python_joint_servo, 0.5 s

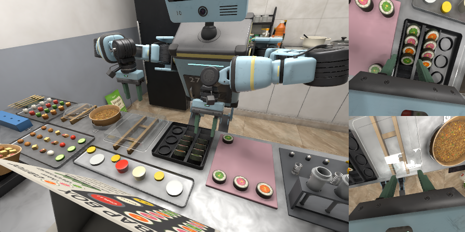R joints 140 61 -92 125 105 -95 65, 412 -262 953, 1 0 -100, 0 -100 0, 56. L joints 135 28 -102 126 -106 82 -79, 452 78 874, 37 0 -93, 1 -100 0, 53. Torso joints 333. Base. Camera 948 187 1273, -76 -36 -54, -40 92 -5
right.servo_j([2.450, 1.056, -1.614, 2.187, 1.830, -1.665, 1.142])
right.gripper.move(0.056)
left.servo_j([2.353, 0.481, -1.784, 2.195, -1.853, 1.427, -1.386])
left.gripper.move(0.053)
torso.move(0.333)
base.move(0.000, 0.000, 0.000)

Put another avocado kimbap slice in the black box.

left.servo_j([2.345, 0.615, -1.755, 2.122, -1.516, 1.427, -1.645])
